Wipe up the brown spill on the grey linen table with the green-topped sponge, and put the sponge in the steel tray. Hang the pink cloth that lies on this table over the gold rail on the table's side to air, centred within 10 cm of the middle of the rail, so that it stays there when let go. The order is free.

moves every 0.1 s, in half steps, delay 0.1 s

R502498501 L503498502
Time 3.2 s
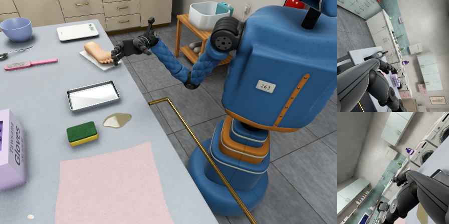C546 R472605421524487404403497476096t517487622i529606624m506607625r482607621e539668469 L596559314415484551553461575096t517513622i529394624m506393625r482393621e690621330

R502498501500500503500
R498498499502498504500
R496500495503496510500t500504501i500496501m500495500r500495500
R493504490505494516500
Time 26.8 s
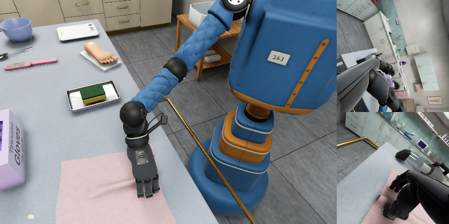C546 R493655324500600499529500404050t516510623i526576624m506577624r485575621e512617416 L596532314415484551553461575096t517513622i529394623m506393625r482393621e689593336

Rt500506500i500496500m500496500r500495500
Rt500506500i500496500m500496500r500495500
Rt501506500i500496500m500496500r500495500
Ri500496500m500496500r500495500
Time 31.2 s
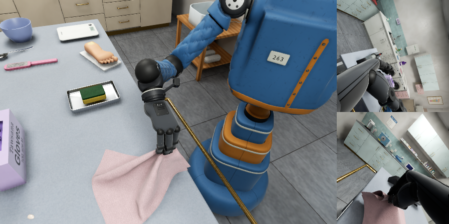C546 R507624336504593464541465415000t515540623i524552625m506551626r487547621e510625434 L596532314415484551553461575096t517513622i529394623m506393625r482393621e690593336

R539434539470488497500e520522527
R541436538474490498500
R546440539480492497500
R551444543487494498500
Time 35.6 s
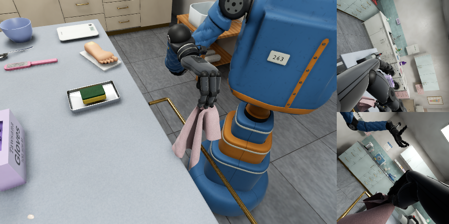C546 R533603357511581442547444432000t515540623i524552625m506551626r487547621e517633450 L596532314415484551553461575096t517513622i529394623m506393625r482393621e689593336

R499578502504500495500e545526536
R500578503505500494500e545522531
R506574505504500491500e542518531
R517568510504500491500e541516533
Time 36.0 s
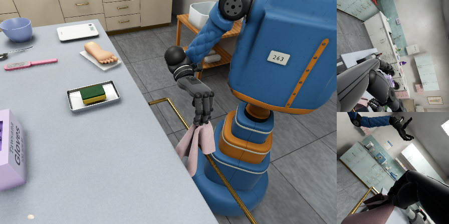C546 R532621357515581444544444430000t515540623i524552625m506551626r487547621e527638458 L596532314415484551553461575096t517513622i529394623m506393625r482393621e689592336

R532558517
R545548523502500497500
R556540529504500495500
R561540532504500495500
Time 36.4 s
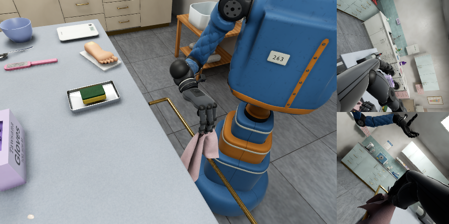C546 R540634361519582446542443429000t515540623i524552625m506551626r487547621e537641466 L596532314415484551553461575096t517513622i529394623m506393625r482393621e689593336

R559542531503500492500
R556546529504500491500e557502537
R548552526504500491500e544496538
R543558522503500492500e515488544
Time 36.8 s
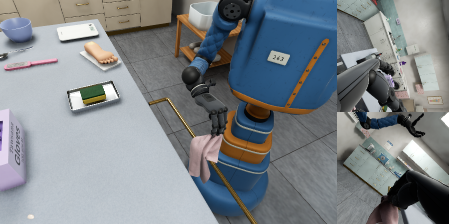C546 R553644367523582448538443427000t515540623i524552625m506551626r487547621e549642476 L596532314415484551553461575096t517513622i529394623m506393625r482393621e689593336

R533564519e507488538
R524566515501500498500e515492524
R516566509e516496512
R506566505e510500503
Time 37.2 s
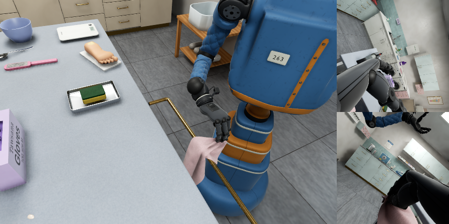C546 R560658370526582449536443426000t515540623i524551625m506551626r487547621e553640484 L596532314415484551553461575096t517513622i529394623m506393625r482393621e689593336

R500558503
R497548500
R496532499
R497520500
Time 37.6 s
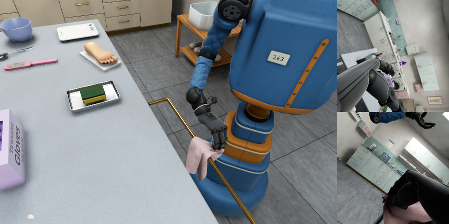C546 R559671370526582449536443426000t515540623i524551625m506551626r487547621e555640484 L596532314415484551553461575096t517513622i529394623m506393625r482393621e689593336

hold
hold
hold
hold
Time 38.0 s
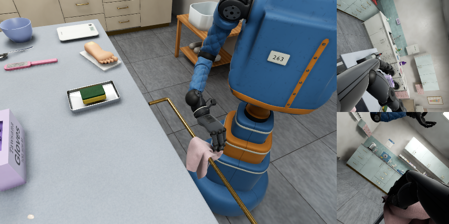C546 R559673370526582449536443426000t515540623i524551625m506551626r487547621e555640484 L596532314415484551553461575096t517513622i529394623m506393625r482393621e689593336

hold
hold
hold
hold
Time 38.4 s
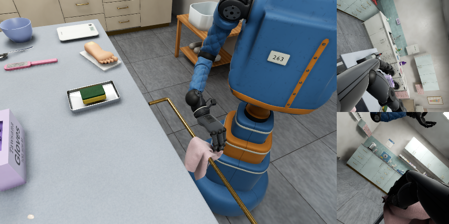C546 R559673370526582449536443426000t515540623i524551625m506551626r487547621e555640484 L596532314415484551553461575096t517513622i529394623m506393625r482393621e689593336

hold
hold
hold
hold
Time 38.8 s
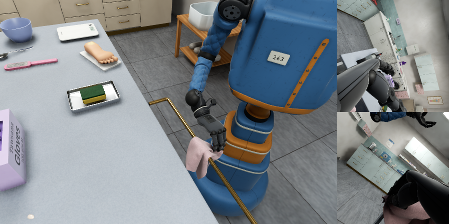C546 R559673370526582449536443426000t515540623i524551625m506551626r487547621e555640484 L596532314415484551553461575096t517513622i529394623m506393625r482393621e689593336

hold
hold
hold
hold
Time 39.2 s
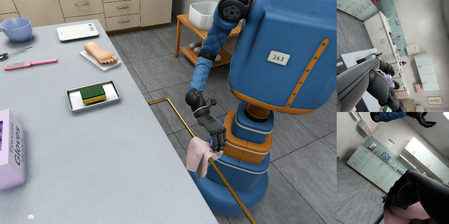C546 R559673370526582449536443426000t515540623i524551625m506551626r487547621e555640484 L596532314415484551553461575096t517513622i529394623m506393625r482393621e689593336

hold
hold
hold
Rt507536481i498478490m500487492r500502500
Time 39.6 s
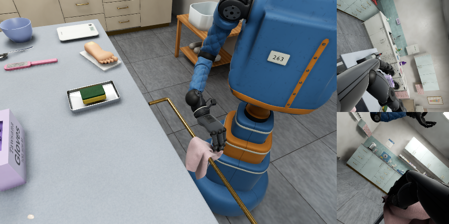C546 R559673370526582449536443426000t515540623i524552625m506551626r487547621e555640484 L596532314415484551553461575096t517513622i529394623m506393625r482393621e689593336

Rt504517492i500494496m500500496r499511501
Rt502491499i501514500m500512498r498521501
Rt502480501i502519500m500520499r498522500
Rt502477501i502521499m500519499r499514499
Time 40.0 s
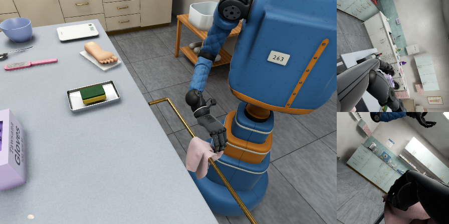C546 R559673370526582449536443426004t516538622i525558625m506559624r486563622e555640484 L596532314415484551553461575096t517513622i529394623m506393625r482393621e689593336

Rt500486501i501511500m500511500r499507499
Rt500496500
hold
R500494500i500499500
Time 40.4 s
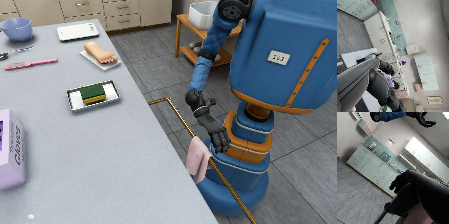C546 R559673370526582449536443426038t517520624i526574625m506574624r485573621e555640484 L596532314415484551553461575096t517513622i529394623m506393625r482393621e689593336

R502488501
R502476504t500496500i500504500m500504500r500505500
R501460506t500490500i501510500m500510500r499510500
R496444505t500485500i501515500m500515500r499515500
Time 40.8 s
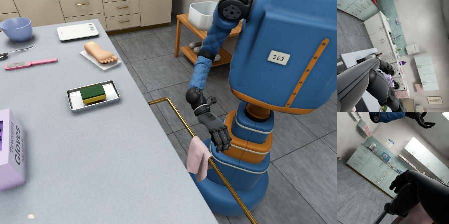C546 R559669370526582449536443426042t517518624i526576625m506576624r485576621e554640484 L596532314415484551553461575096t517513622i529394623m506393625r482393621e689593336

R490432507t500487500i501512500m500512500r499512500e489498502
R480424510e482496501
R470420513t500497500e470494500
R462420514e460492500
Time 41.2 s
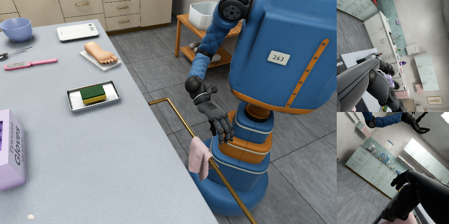C546 R556654372525582449536443426069t517504624i527589625m506590624r484590621e552639486 L596532314415484551553461575096t517513622i529394623m506393625r482393621e689593336

R458422516e454492498
R460426517e454490495
R465434514e458492493
R473448510e466492492
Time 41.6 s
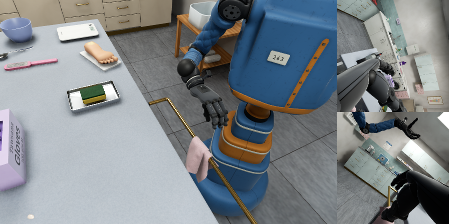C546 R547638375525582449536443426070t517503624i527590625m506590624r484590621e542637486 L596532314415484551553461575096t517513622i529394623m506393625r482393621e689593336

R482466507e478494493
R491480506
hold
hold
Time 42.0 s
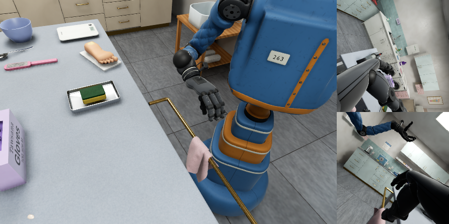C546 R544632376526582449536443426070t517503624i527590625m506590624r484590621e537635485 L596532314415484551553461575096t517513622i529394623m506393625r482393621e689592336

R502498501
hold
hold
hold
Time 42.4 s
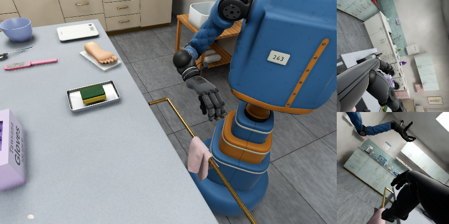C546 R544632376526582449536443426070t517503624i527590625m506590624r484590621e537635485 L596532314415484551553461575096t517513622i529394623m506393625r482393621e689593336

hold
hold
hold
hold
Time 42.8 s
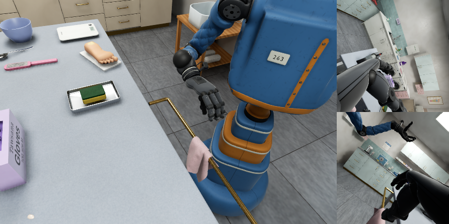C546 R544632376526582449536443426070t517503624i527590625m506590624r484590621e537635485 L596532314415484551553461575096t517513622i529394623m506393625r482393621e689593336

hold
hold
hold
hold
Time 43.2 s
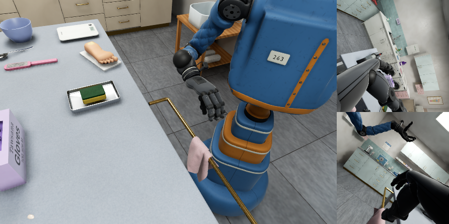C546 R544632376526582449536443426070t517503624i527590625m506590624r484590621e537635485 L596532314415484551553461575096t517513622i529394623m506393625r482393621e689592336

hold
hold
hold
hold
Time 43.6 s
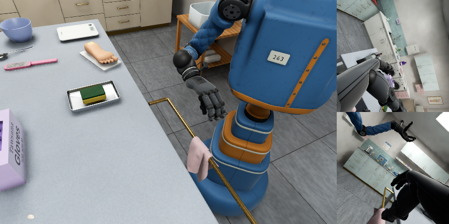C546 R544632376526582449536443426070t517503624i527590625m506590624r484590621e537635485 L596532314415484551553461575096t517513622i529394624m506393625r482393621e689592336

hold
hold
hold
hold
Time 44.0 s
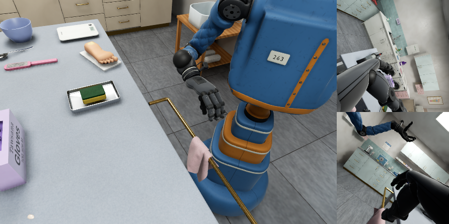C546 R544632376526582449536443426070t517503624i527590625m506590624r484590621e537635485 L596532314415484551553461575096t517513622i529394623m506393625r482393621e689592336

hold
hold
hold
hold
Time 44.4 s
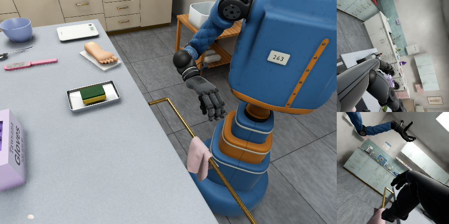C546 R544632376526582449536443426070t517503624i527590625m506590624r484590621e537635485 L596532314415484551553461575096t517513622i529394623m506393625r482393621e689593336

done
